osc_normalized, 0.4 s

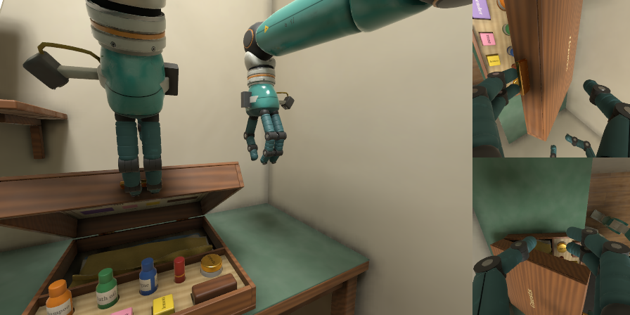R 626 -56 234, 0 -2 -100, -90 -44 0, 40, tips 0 -29 146, 12 28 147, -12 28 147. L 476 131 247, 57 23 -79, 73 30 61, 87, tips 0 53 145, 12 -51 147, -12 -51 146. Base. Head 0 7. Camera 200 0 279, 99 0 -12, 0 -100 0

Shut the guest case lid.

[0.000, 0.000, 0.000, 0.000, 0.000, 0.000, 0.37, 0.000, 0.000, 0.000, 0.000, 0.000, 0.000, 0.000, 0.000, 0.000, -0.015, -0.012, -0.062, -0.014, 0.023, -0.014, -0.37, 0.000, 0.000, 0.000, 0.000, 0.000, 0.000, 0.000, -0.009, -0.001, 0.000, 0.000, 0.000, 0.000, 0.000]
